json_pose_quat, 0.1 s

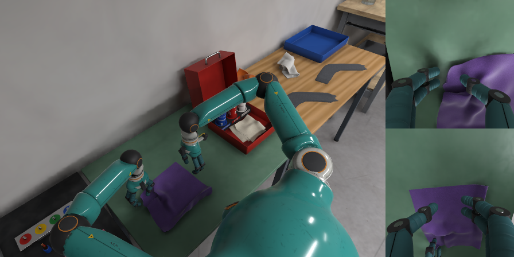R 446 -108 98, -1 1 -100, -100 0 1, 40, tips 0 -29 145, 12 28 147, -12 28 147. L 511 102 19, -1 0 -100, 1 -100 0, 34, tips 0 26 145, 12 -25 147, -12 -25 147. Base. Camera -43 319 948, 53 -48 -70, -69 -73 -2
{"right": {"position": [0.446, -0.108, 0.098], "rotation": [0.001, 0.706, -0.708, -0.005], "gripper": 0.040, "thumb": [0.000, -0.029, 0.145], "index": [0.012, 0.028, 0.147], "middle": [-0.012, 0.028, 0.147]}, "left": {"position": [0.511, 0.102, 0.019], "rotation": [0.002, -1.000, -0.005, 0.004], "gripper": 0.034, "thumb": [0.000, 0.026, 0.145], "index": [0.012, -0.025, 0.147], "middle": [-0.012, -0.025, 0.147]}, "base": [0.000, 0.000, 0.000]}

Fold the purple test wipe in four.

{"right": {"position": [0.445, -0.108, 0.098], "thumb": [0.000, -0.030, 0.145], "index": [0.012, 0.029, 0.147], "middle": [-0.012, 0.029, 0.147]}, "left": {"position": [0.510, 0.102, 0.019], "rotation": [0.004, -1.000, -0.004, 0.003], "gripper": 0.033, "thumb": [0.000, 0.025, 0.145], "index": [0.012, -0.022, 0.147], "middle": [-0.012, -0.022, 0.147]}}
